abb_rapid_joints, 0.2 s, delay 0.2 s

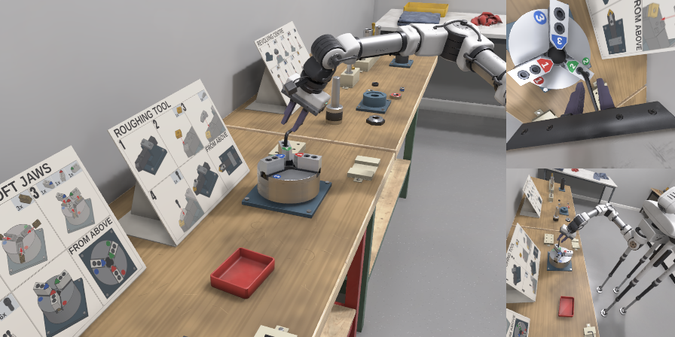R joints 55 106 -88 102 -97 75 -33, 834 -38 185, 43 -8 -90, 89 -9 44, 24. Torso joints 626. Base. Camera 378 1203 688, 37 -82 -43, -91 -41 -1
MoveAbsJ [54.8,105.8,-88.2,102.1,-96.7,75.0,-33.0], vmax, fine, tool0;
g_MoveTo 23.8;
Set_torso [626.1];
Set_base [0.0,0.0,0.0];

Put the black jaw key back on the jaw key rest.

MoveAbsJ [66.2,105.5,-89.8,122.2,-122.6,66.7,-13.1], vmax, fine, tool0;
g_MoveTo 26.8;
Set_base [0.1,0.0,0.0];
